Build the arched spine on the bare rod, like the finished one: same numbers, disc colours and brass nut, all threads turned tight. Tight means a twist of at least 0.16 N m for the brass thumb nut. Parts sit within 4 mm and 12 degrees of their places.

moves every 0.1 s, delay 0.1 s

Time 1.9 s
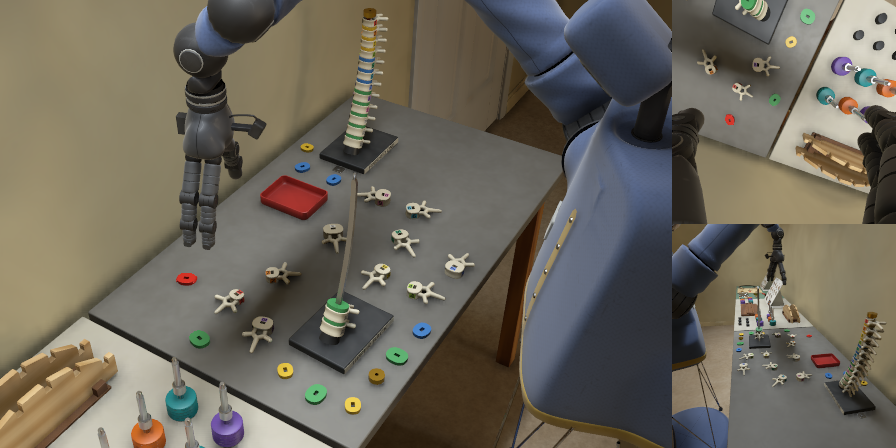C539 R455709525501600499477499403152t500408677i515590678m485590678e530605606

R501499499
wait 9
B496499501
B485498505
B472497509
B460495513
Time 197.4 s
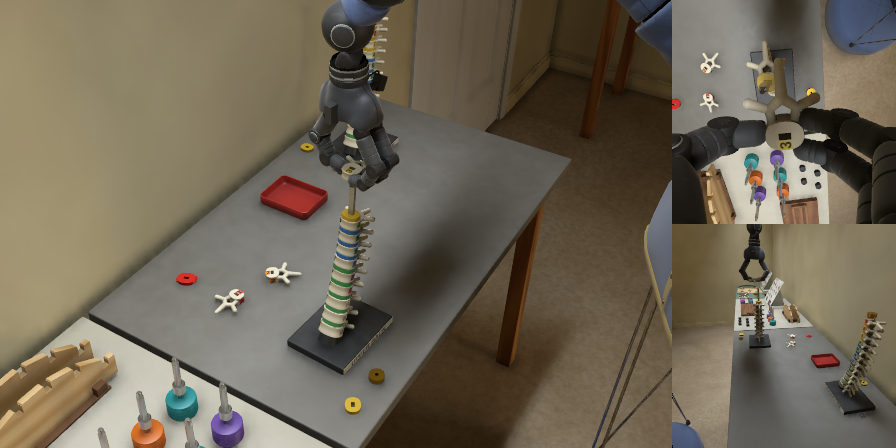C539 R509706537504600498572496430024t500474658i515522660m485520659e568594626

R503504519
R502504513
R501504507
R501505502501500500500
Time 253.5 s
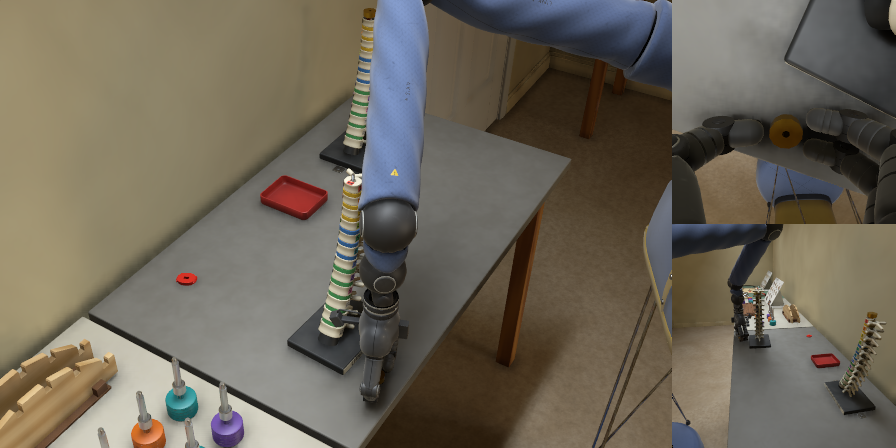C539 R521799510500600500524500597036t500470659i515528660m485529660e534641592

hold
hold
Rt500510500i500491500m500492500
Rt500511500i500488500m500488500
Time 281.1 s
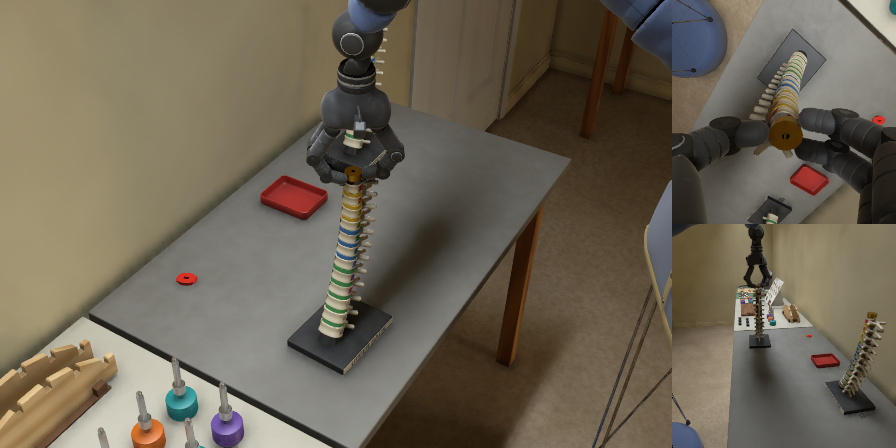C539 R510713546500600500400500500023t500476658i515522660m485521660e565609638

R501498499500462500500
R501498499501455500500e505489496
R501499500501454500500i500501500
R501499499500453500500e505491497
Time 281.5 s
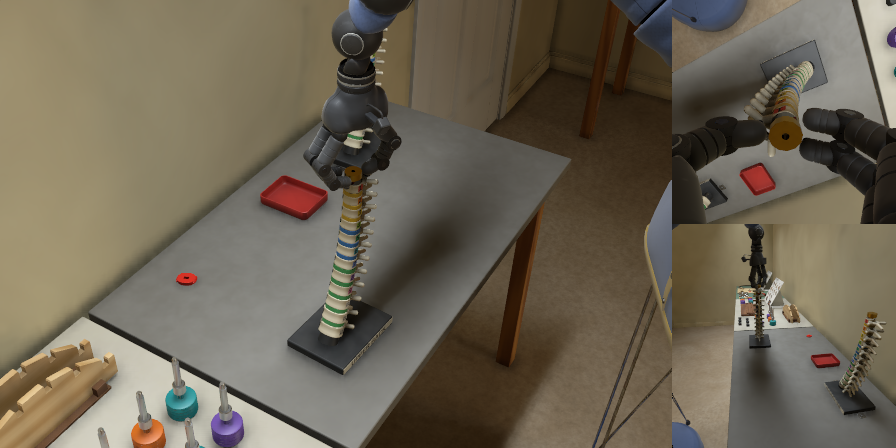C539 R510713546500600500416500446030t500473658i515526660m485526660e568602635

R501499499500453500500
R501498499500453500500e503492496
R500498498500454500500
R500499499501454500500e503492495
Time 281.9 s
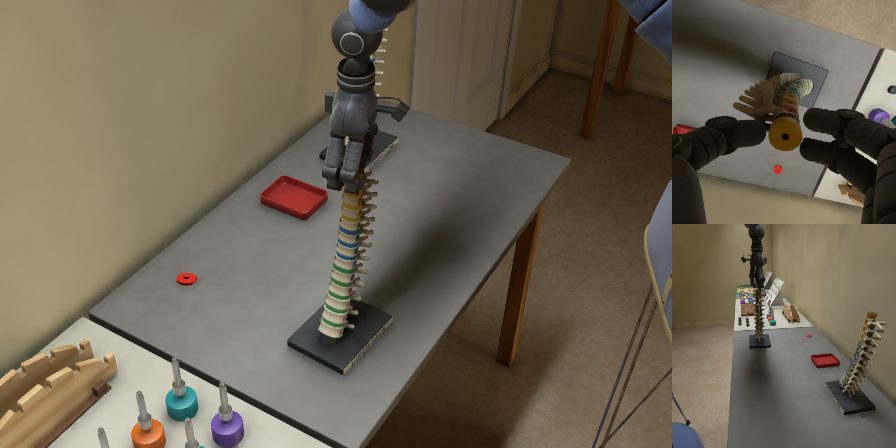C539 R510713546501600500473500404031t500473658i515526660m485526660e570597633

R501499499501455500500
R501498499500456500500
R501499498500456500500
R501499499501455500500
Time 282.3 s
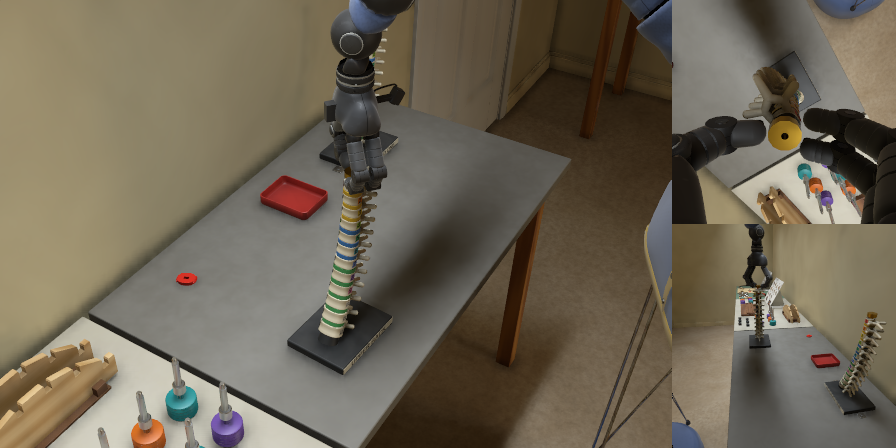C539 R510713546500600500540500408031t500473658i515526660m485526660e572594631

R501499499501454500500
R501499498500453500500
R501498498500453500500e504491495
R501498499500453500500
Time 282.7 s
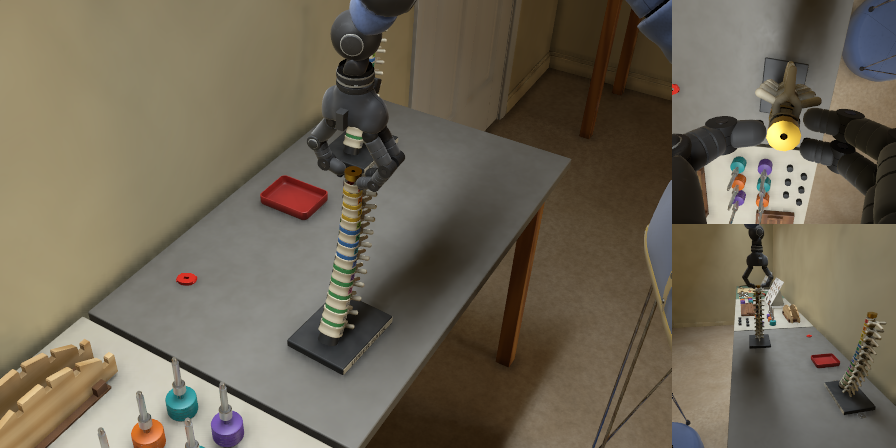C539 R510713546500600500590500457031t500473658i515526660m485526660e573591629

R501498498500452500500e505490493
R501499499501451500500
R501498498501451500500e505489491
R501499498500451500500
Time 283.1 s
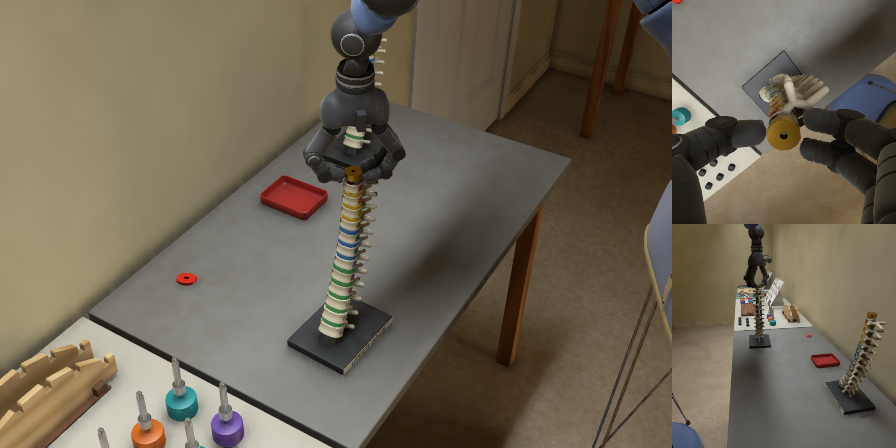C539 R510713546500600500596499529031t500473658i515526660m485526660e576586625

R501498499500451500500e506490493
R501499499500452500500
R501498498500451500500e506489491
R501499499500451500500
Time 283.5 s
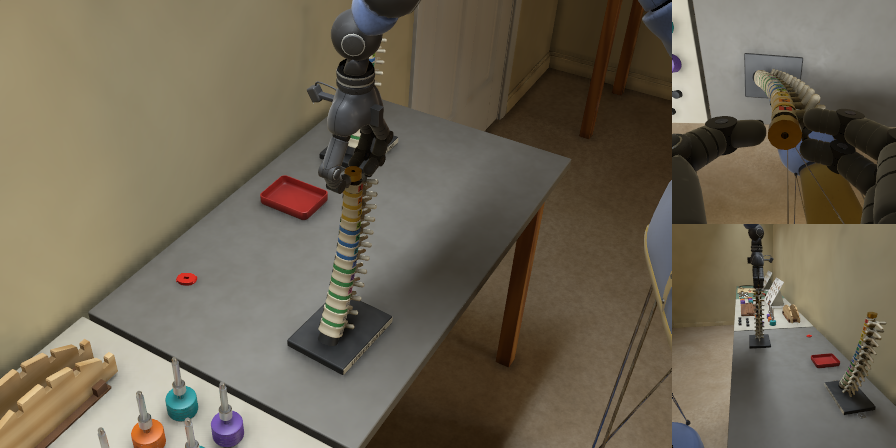C539 R510713545500600500550500587031t500473658i515526660m485526660e578581621

R502499499500452500500e506489490
R502499499500451500500t500503500i500498500m500498500
R501498499501451501500t500502500i500499500m500499500
R501498499500451501500i500498500
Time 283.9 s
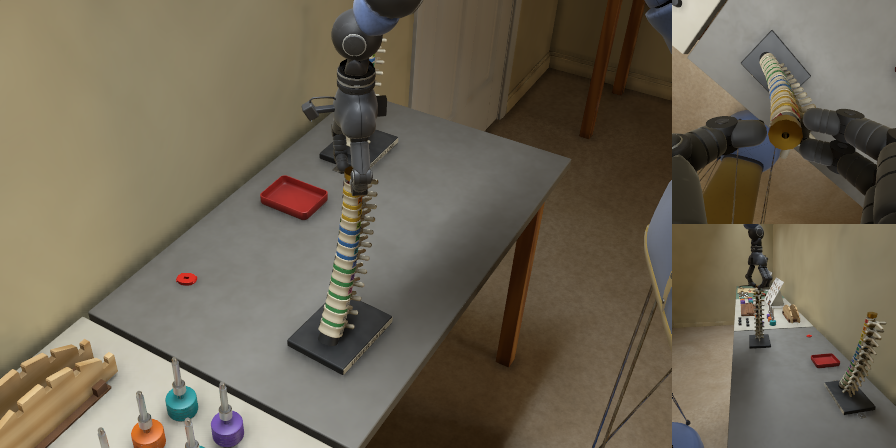C539 R510713545500600500477500597029t500474658i515525660m485525660e581575616

R502499499500451500500e506489488
R502499499501451500500t500503499i500497499m500498500
R501498498501461500500t500501500i500498500
R501499499500480500500t500504500i500495500m500496500
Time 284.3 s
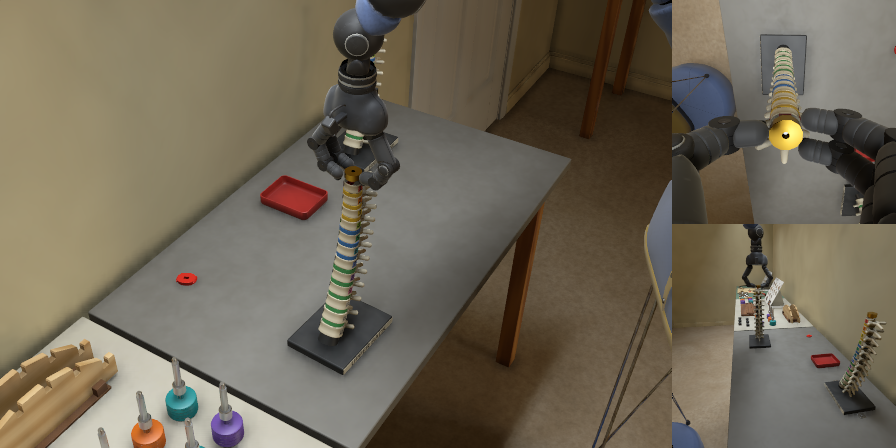C539 R510713545500600500418500557026t500476658i515523660m485524660e585569610

Rm500496501
Rt500500501i500495500m500496500
Rt500498500i500501500m500495500
Rt500501499i500499499m500499499
Rt500504498i500498499m500499499
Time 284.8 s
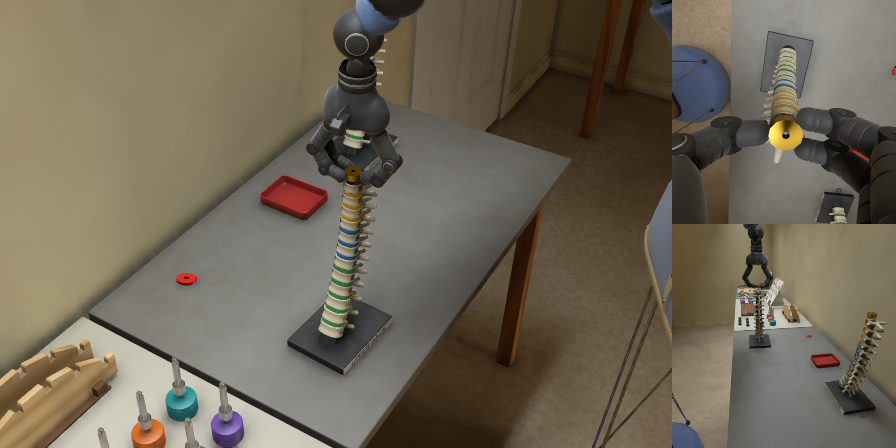C539 R510713546500600500412500548022t500475659i515520660m485520660e585568610

Rt500505498i500497499
R501498498500510500500e494508507
R501498498500529500500t500505498i500496499m500497499
R500499499500543500500
R501499499500549500500i500496498m500496498
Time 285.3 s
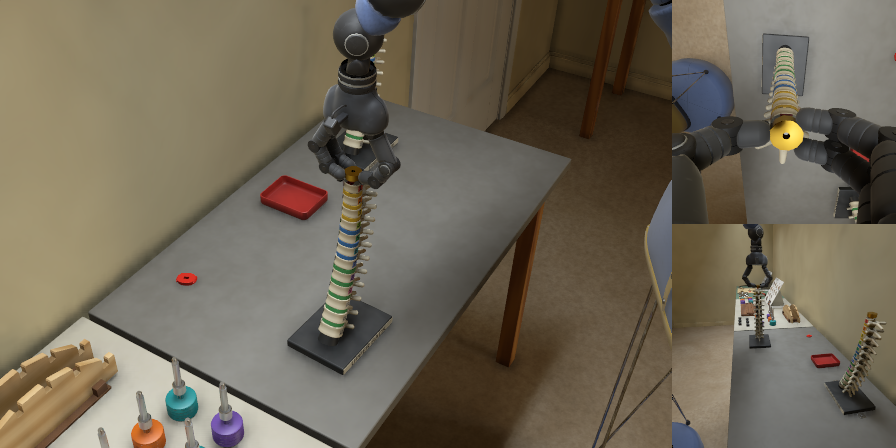C539 R510713545500600500424500565019t500478658i515519660m485520660e584571612

R501499499500549500500t500505498
R501499499500549500500
R501499499500549500500i500496499m500496499e492513512
R501499500500549501500t500505498
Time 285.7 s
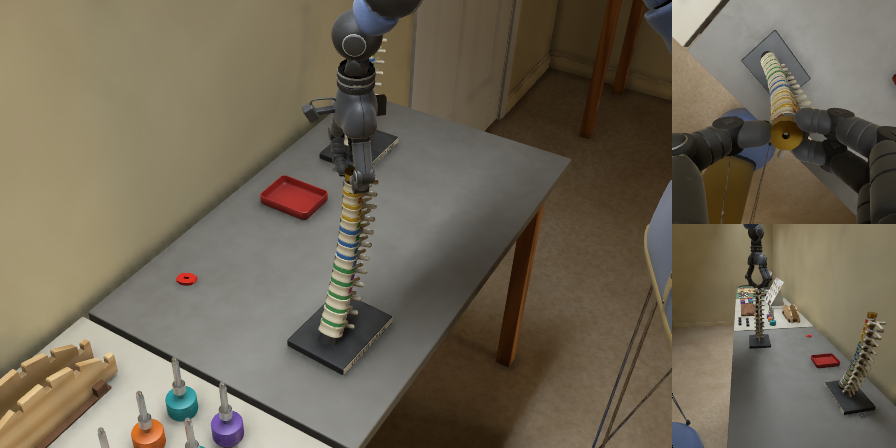C539 R510713545500600500489500599018t500478658i515518659m485519659e580577619

R501498499500549501500e493513511
R501499499499549500500
R501499500499549500500e492514510
R501499500500549500500
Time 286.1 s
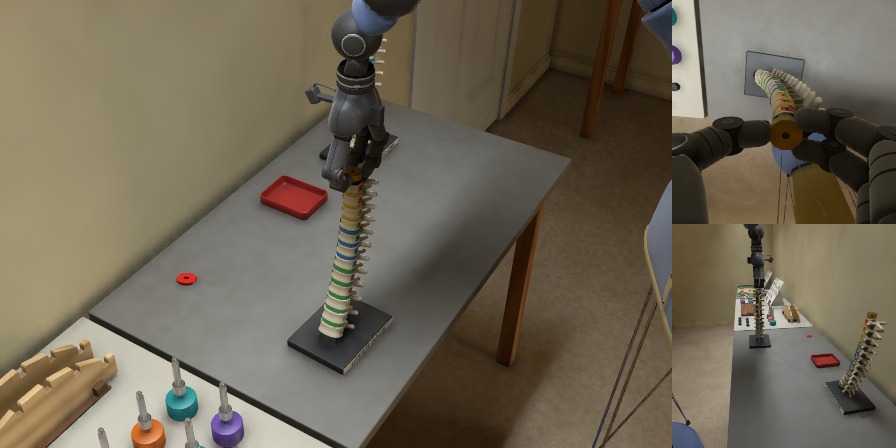C539 R510713545500600500560500580017t500478658i515518660m485518659e577583623

R502499499500549500500
R502499499500549500500e494513509
R502499499500549500500
R502499499500549501500
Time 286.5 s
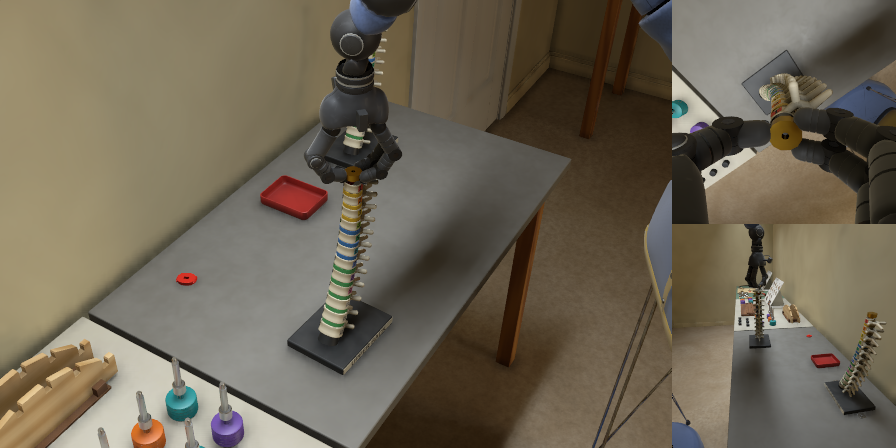C539 R509713546500600500598500518017t500478658i515518660m485518659e575588627

R502499499500548501500e494512508
R502499499500547500500
R502499499500547500500e494512506
R502499499499547500500
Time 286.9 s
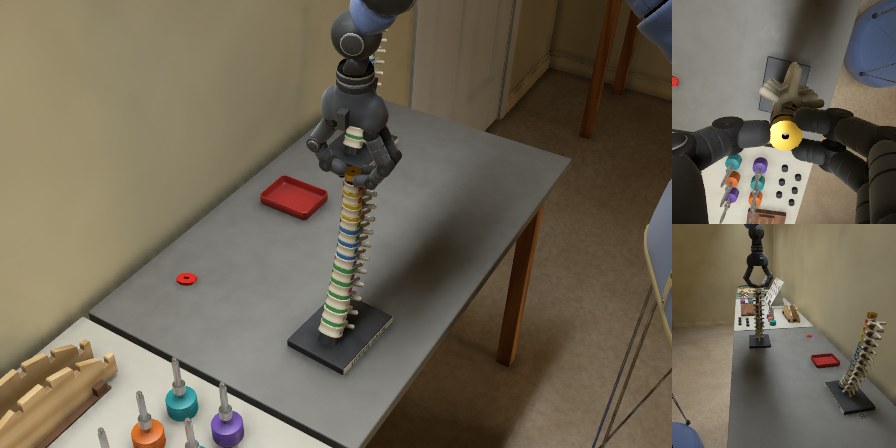C539 R510713546500600500585500447017t500478658i515518660m485518659e572593630

R502499499500547500500e495512507
R502499499500547500500
R502499498500546500500e495511506
R502499498500547501500
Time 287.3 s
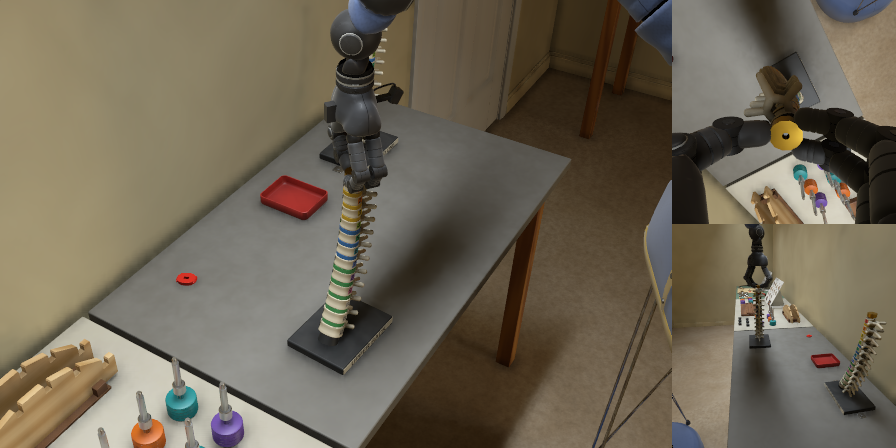C539 R510713546500600500529500404017t500478658i515518660m485518659e570597633

R502499498500547501500e495511505
R502499498499546500500
R502499498499547500500e495511505
R501499498500547500500
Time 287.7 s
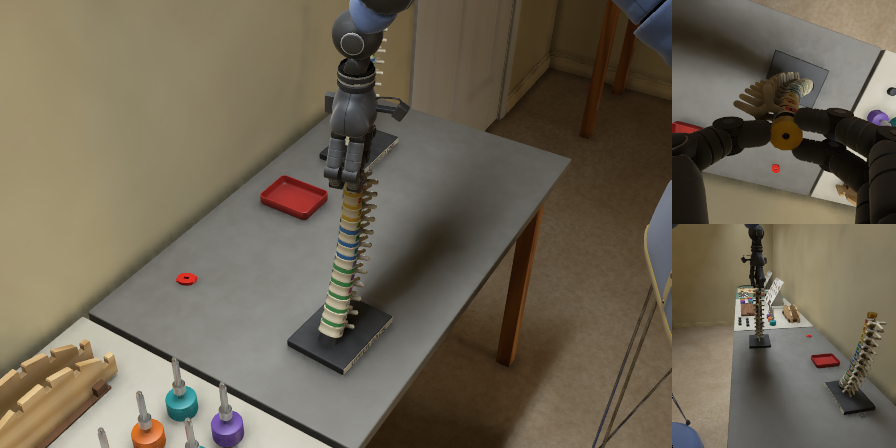C539 R510713546500600500459500409017t500478658i515518660m485518660e569602635

R501499498500547500500
R501499498500547500500e496511504
R501499498500546501500
R501499498500544501500e497509503
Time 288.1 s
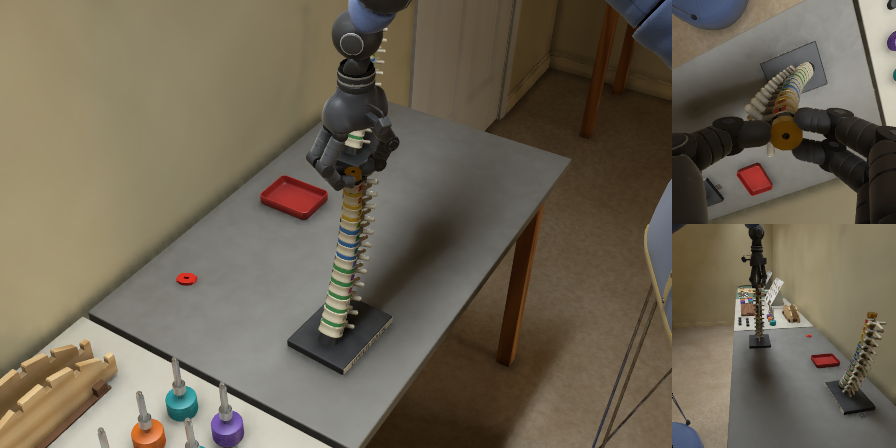C539 R510713546500600500409500459017t500478658i515518660m485518659e567606637

R501499499500529500500
R501499499500511500500
hold
hold
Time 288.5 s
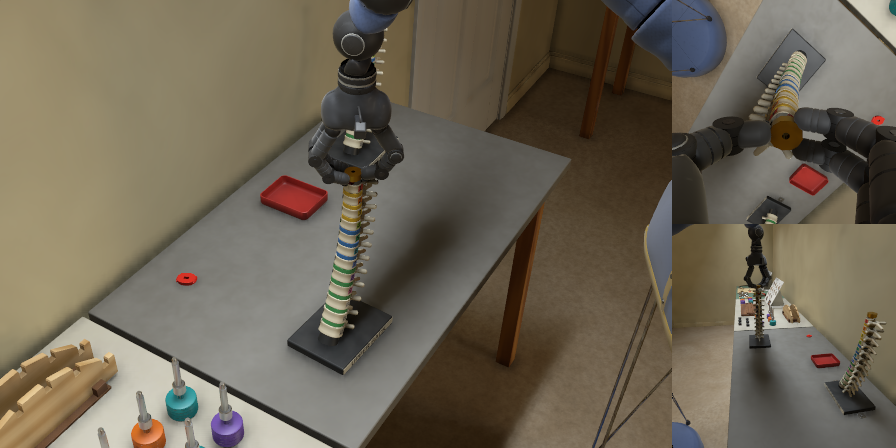C539 R510713546500600500400500502017t500478658i515518660m485518660e566608637

Rt500504498m500498499
Rt500502499i500499499m500499499
Rt500499500i500501500m500501500
Rt500498500i500502500m500502500
Rt500497500i500503500m500503500
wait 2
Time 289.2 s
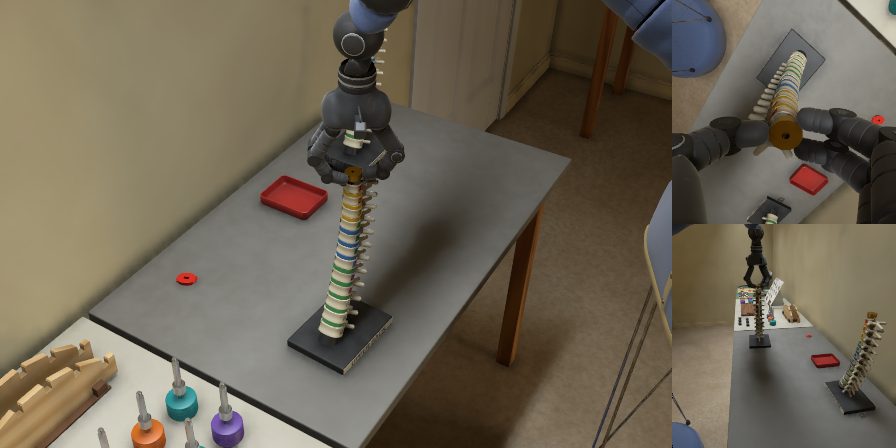C539 R510713546500600500400500502022t500476658i515520660m485521660e566608637

Rt500501500i500501500
R501498499500498500500t500498500i500504500m500503500
R501498499500481500500t500497500i500505500m500504500
R501499499500463500500e502495498
R501499499501454500500
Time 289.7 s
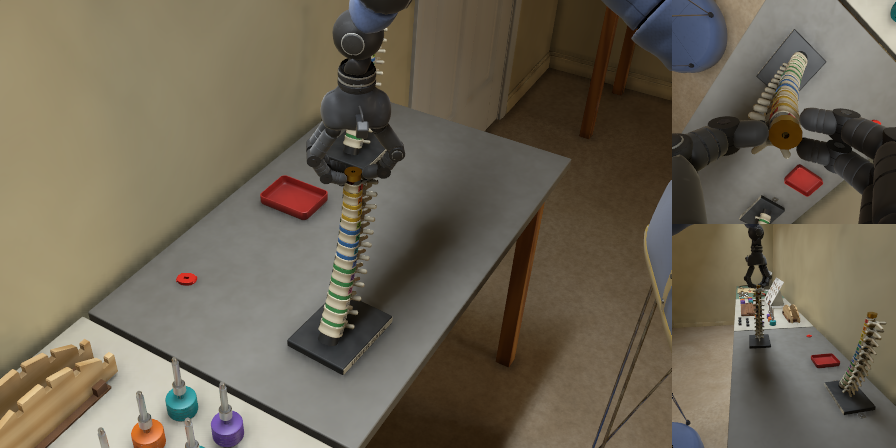C539 R510713546500600500401500490027t500474658i515524660m485524660e566608637

R501498499501452500500e503492497
R501498499501452500500
R501499499500452500500e503492497
R501499499500452500500
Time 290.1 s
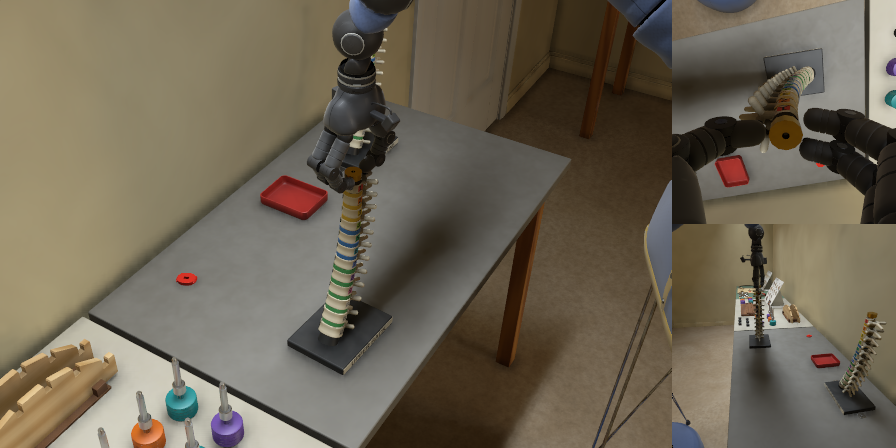C539 R510713546500600500432500427031t500472658i515526660m485526660e568603636

R500498499501452500500
R500499498501453500500e503492494
R501499498501453500500
R501499499500453500500e504491496
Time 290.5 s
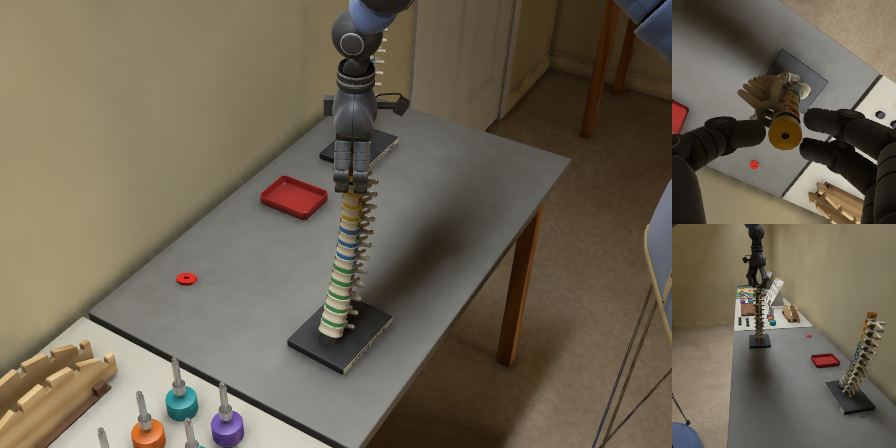C539 R510713546500600500499500400031t500472658i515526660m485526660e569599634

R501498499500452500500
R501498499501452500500
R501499499501453500500e504492494
R500499498500453500500
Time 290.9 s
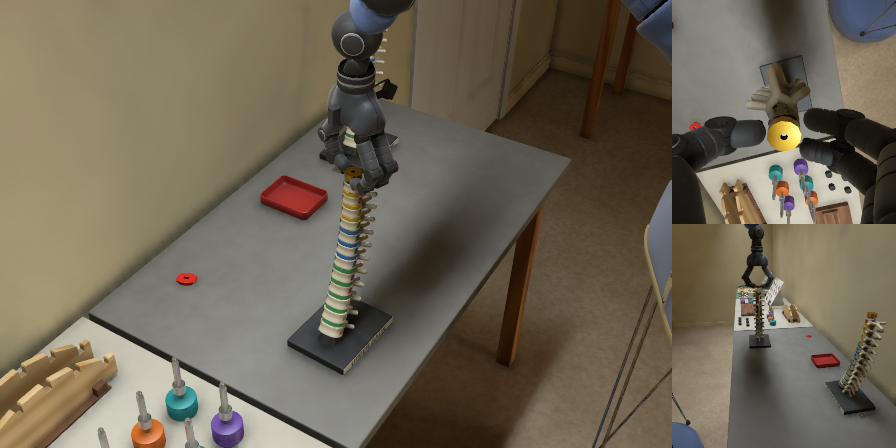C539 R510713546500600500566500425031t500472658i515526660m485526660e571595631

R501498498500452500500e504490494
R501498499501452500500
R501498498501453500500
R501500498500452500500e505491493
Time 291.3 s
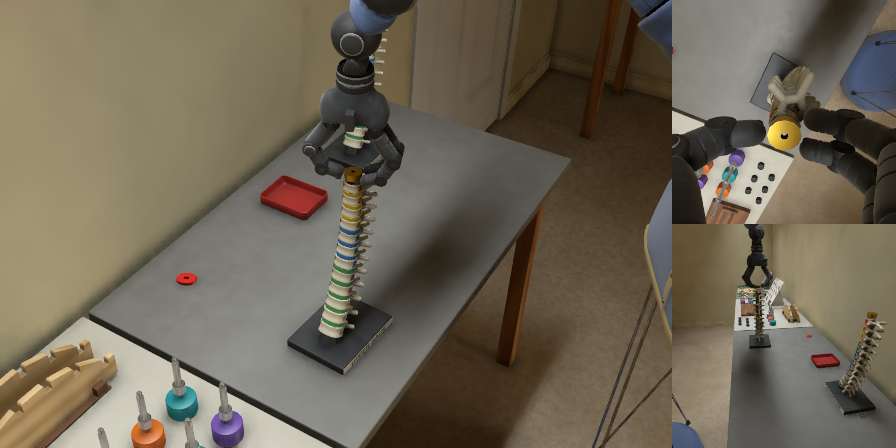C539 R510713546500600500599500489031t500472658i515526660m485526660e574590628

R501499499500452500500
R502498499500453500500t500503500i500497500m500497500
R501498498500453500500t500504500i500499500m500499500e505490493
R501498499501452500500i500498500m500498500
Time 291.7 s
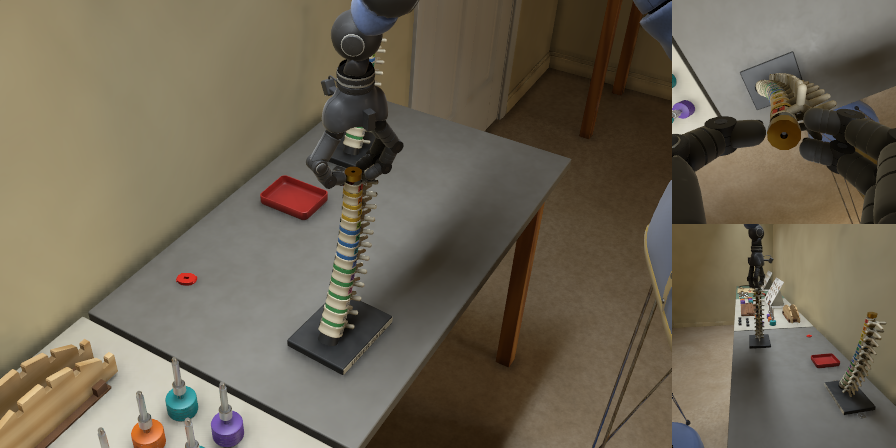C539 R510713545500600500581500558031t500473658i515526660m485525660e576585625

R501499499501452500500
R501499498500453500500t500504499i500497499m500498499e505491493
R501499499500467500500t500506497i500495498m500496498
R502498499500486500500t500509495i500493496m500493497
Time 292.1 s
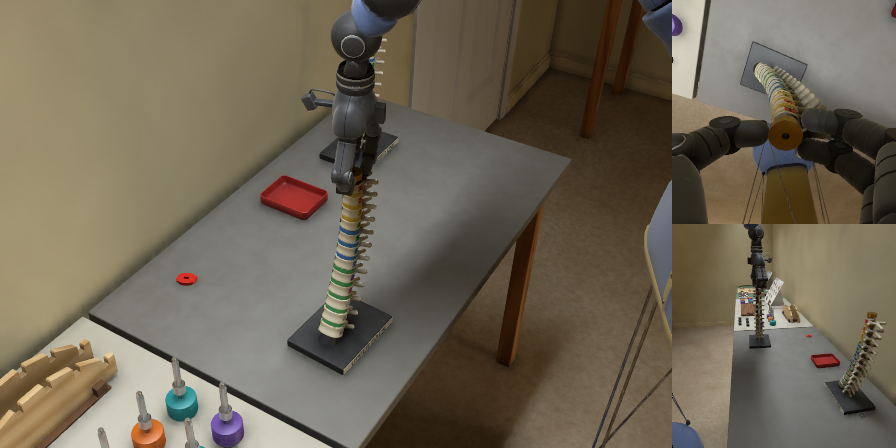C539 R510713545500600500522500598025t500476658i515524660m485523660e579580620

Rt500508496i500494497
Rt500509496i500494498m500494498
R501498500500515501500m500495499
R501498500500536501500t500509496
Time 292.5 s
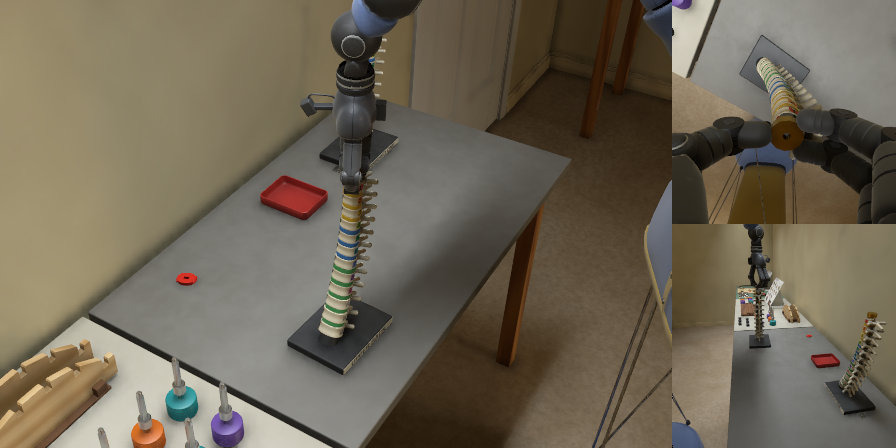C539 R510713545500600500509500600018t500479657i515520658m485519657e579579619

R501499500499547500500t500509496i500494498m500494498e493513511
R501499500499549500500t500510495i500493498m500494498
R502499500500550500500
R502499500500550500500i500494498e492515510
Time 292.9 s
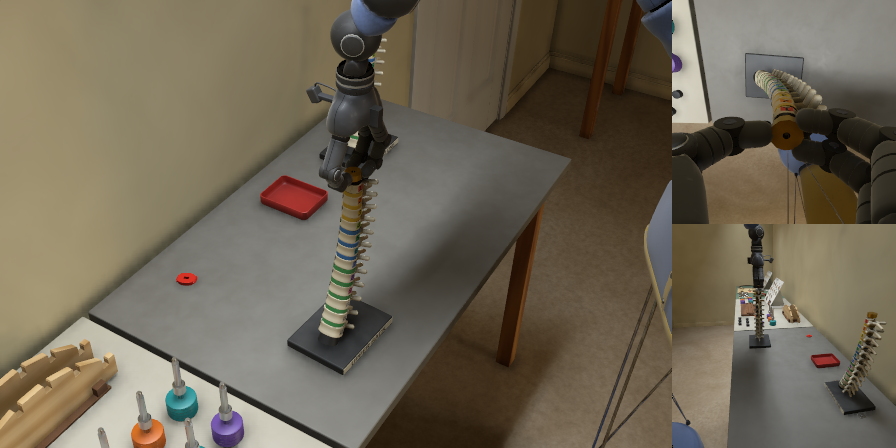C539 R510713545500600500565500576017t500479657i515519658m485518658e577583623

R502499500500550501500
R502499500500549501500e493514510
R503499500500549500500t500509496i500495499m500496499
R503499500500550500500e494514509
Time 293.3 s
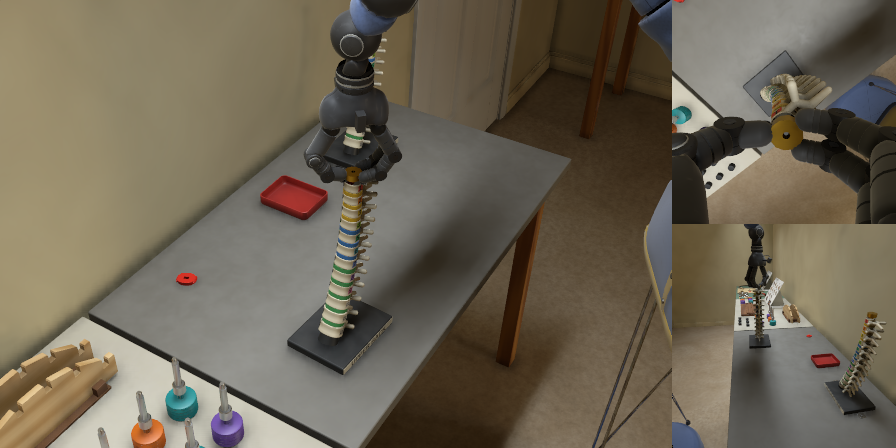C539 R509713545500600500599500512016t500479658i515519659m485518658e574588627

R502499499500550501500
R503499499500550501500i500496498e494513509
R503499499499549500500t500508496
R503500499499549500500e494513508
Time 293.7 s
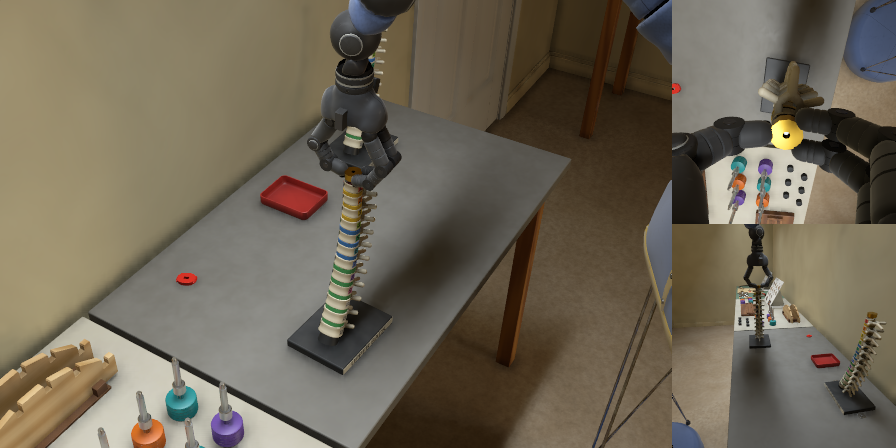C539 R509713546500600500581500442017t500479658i515519659m485518659e572593630

R502500499500549500500m500496498
R503499498500549500500i500496499
R503499498500550501500e495513506
R502499498500550501500
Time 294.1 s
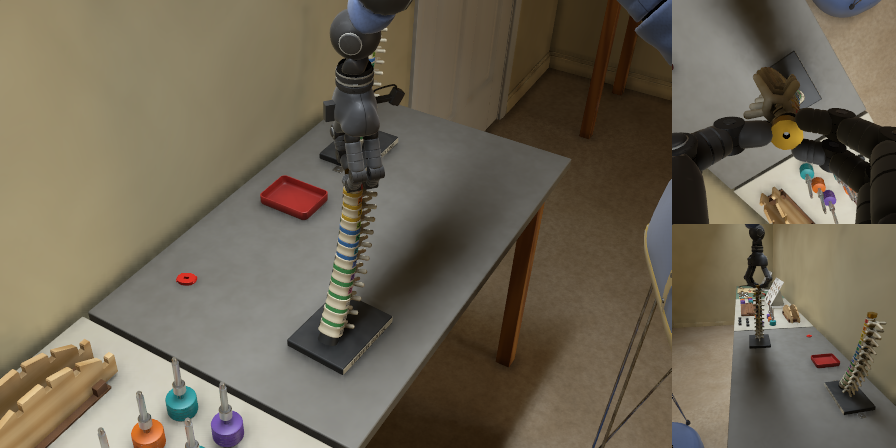C539 R510713546501600500521499402017t500479658i515519659m485518659e570598634

R502499497500549500500e495511504
R502500498500549500500
R502499497500550500500e494512504
R501499497500550500500
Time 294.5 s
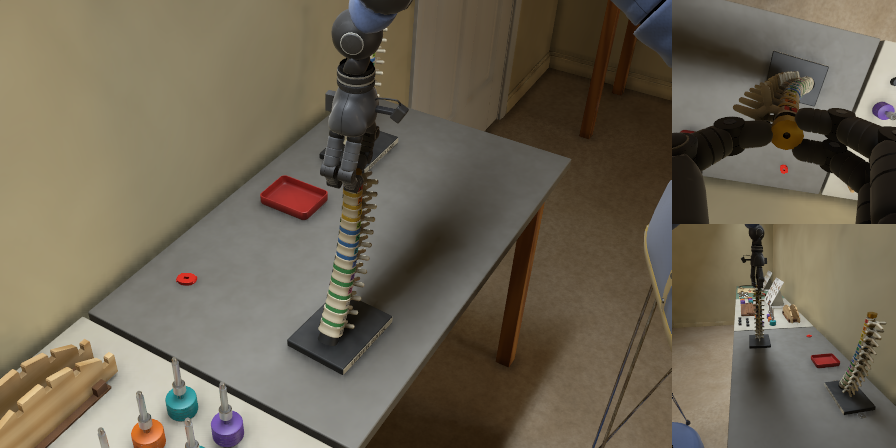C539 R510713546500600500450500413017t500479658i515519659m485519659e568603635

R501499498500549500500e495511504
R500500499500538500500t500509496i500498499m500492497
R500499500500519500500
R500499499
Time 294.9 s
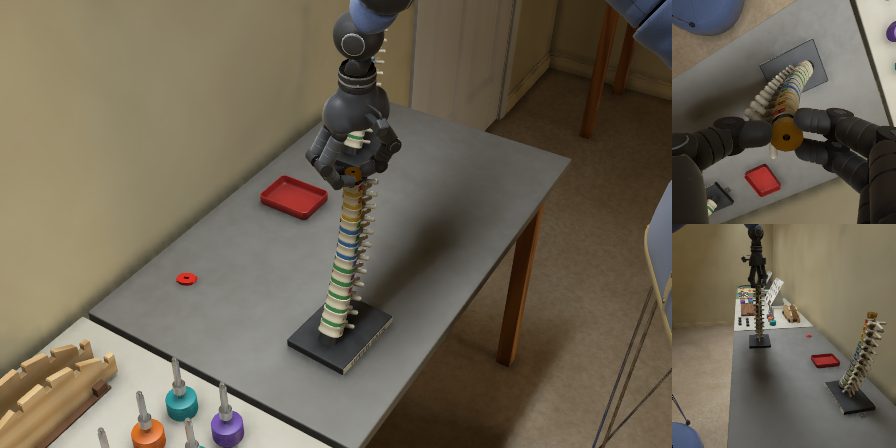C539 R510713546500600500407500462017t500479658i515518659m485520659e567606637

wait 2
Rt500504498i500498499m500497498
Rt500500499i500499500m500499500
Rt500498500i500502500m500501500
Rt500498500i500503500m500503500
Rt500498500i500504500m500504500
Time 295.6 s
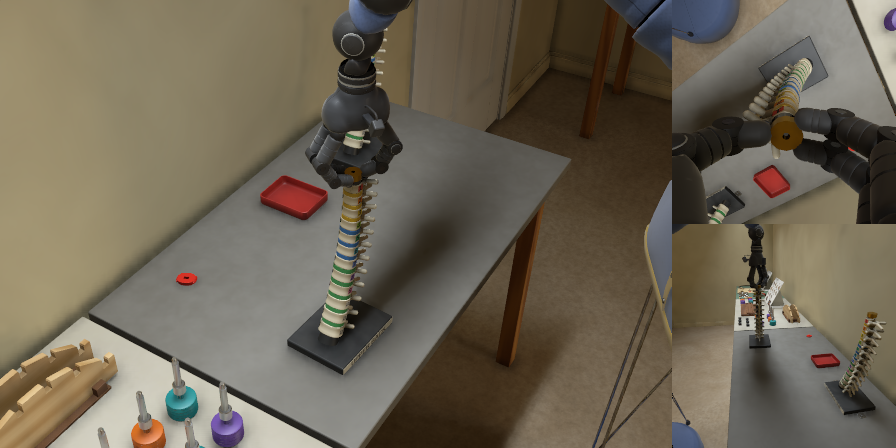C539 R510713546500600500406500466019t500478658i515518659m485520659e566606637

hold
Rt500499500m500501500
Rt500499500
R501494499t500492501i500508500m500507500e504494499
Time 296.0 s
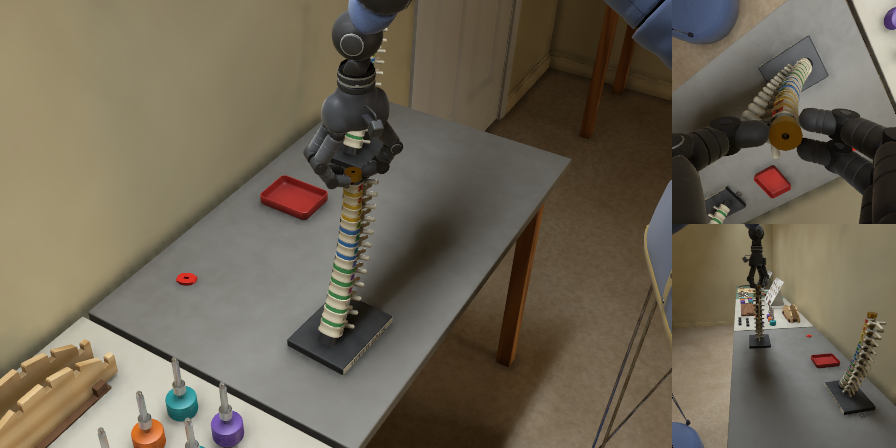C539 R510713546500600500406500467024t500476658i515522659m485523659e566607637

R501487499t500488502i500513502m500512502e510481495
R501476498e513475494
R502464498e514477495
R502457499m500503501e519471493
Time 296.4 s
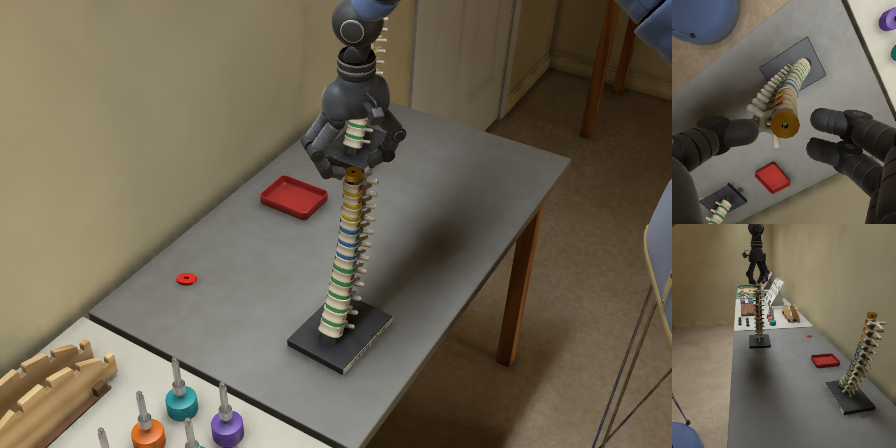C539 R510706546500600500406500467046t500465660i515533661m485533661e570599635

R501456499e524463488
R501461498e525462485
R501471498e519471487
R501482499e510486494
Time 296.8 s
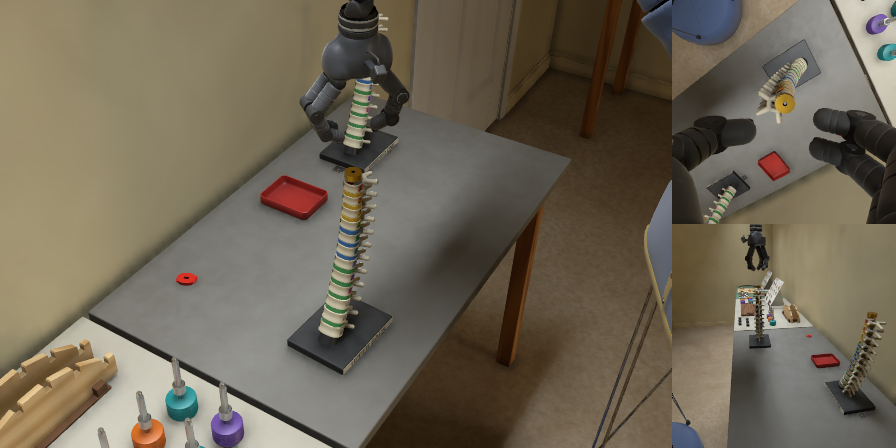C539 R510689546500600500406500467049t500463660i515535661m485535662e580584629

hold
R500499500
hold
hold
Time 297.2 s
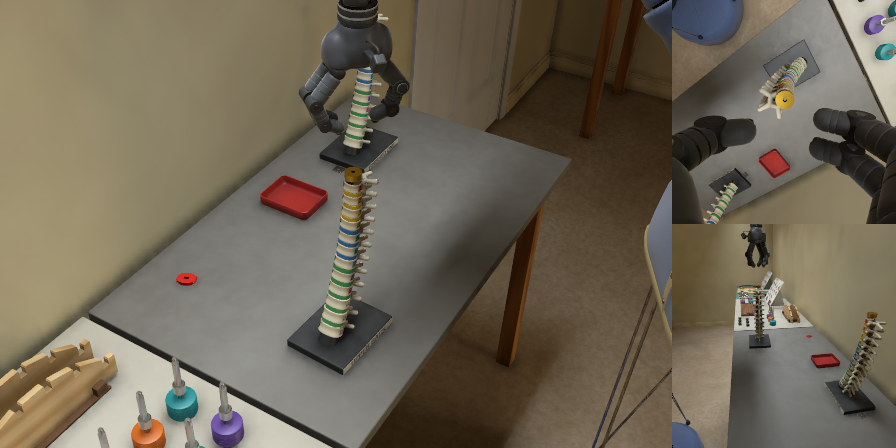C539 R510686546500600500406500467049t500464660i515535661m485535662e583580628

hold
hold
hold
hold
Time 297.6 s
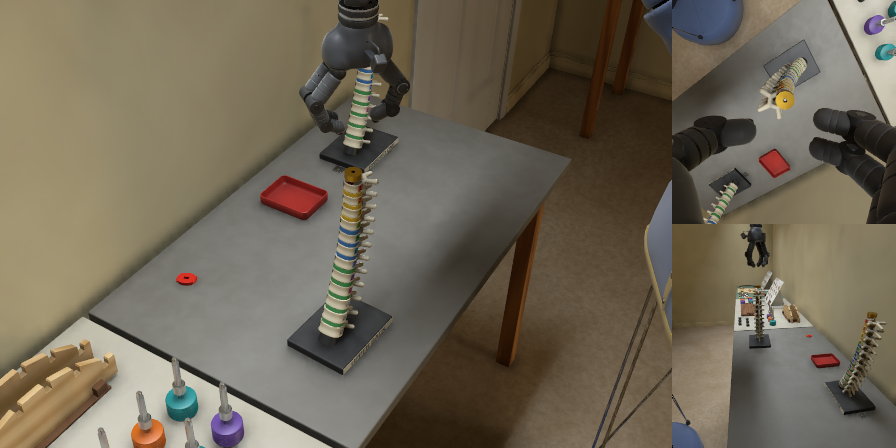C539 R510686546500600500406500467049t500464660i515535661m485535662e583580628

hold
hold
hold
hold
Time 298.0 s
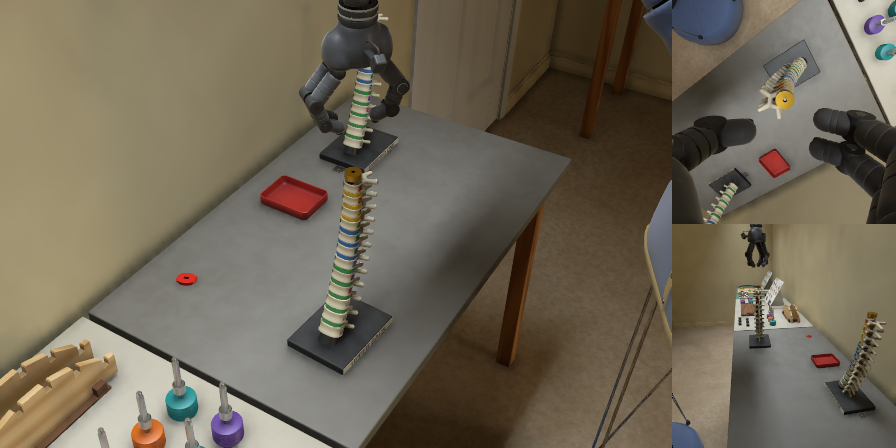C539 R510686546500600500406500467049t500464660i515535661m485535662e583580628

hold
hold
hold
hold
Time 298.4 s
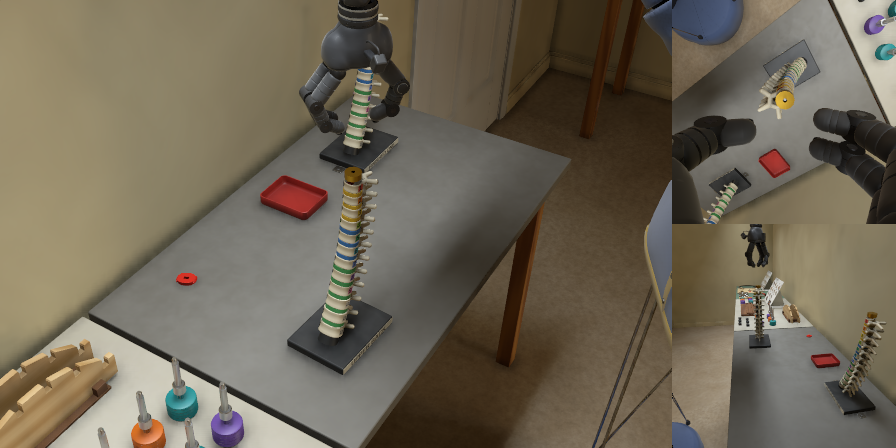C539 R510686546500600500406500467049t500464660i515535661m485535662e583580628

done
